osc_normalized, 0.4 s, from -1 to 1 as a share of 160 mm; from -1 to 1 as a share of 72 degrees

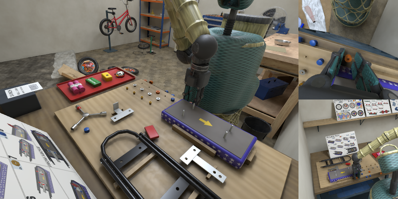R 467 127 37, 0 0 -100, -8 100 0, 32. Camera 978 428 415, -55 -62 -56, -77 64 5

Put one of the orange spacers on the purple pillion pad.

[0.001, -0.002, -0.002, 0.000, 0.000, -0.007, 0.74]
